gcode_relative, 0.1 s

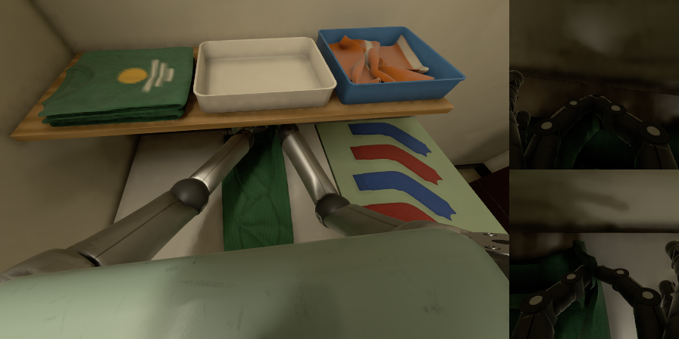R 726 -169 843, 57 -7 -82, 3 -99 10, 0, tips 0 -10 146, 23 78 145, 0 8 147, -23 78 145. L 771 -1 800, 65 13 -74, 7 -99 -11, 0, tips 0 7 144, 23 -78 145, 0 -4 148, -23 -78 146. Base. Head -6 59. Camera 123 -8 1457, 51 -6 -86, -11 -99 0

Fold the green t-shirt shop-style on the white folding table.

T2 G91 G1 X-0.7 Y1.8 Z-2.2 A0.1 B0.3 C0.2 S0.5
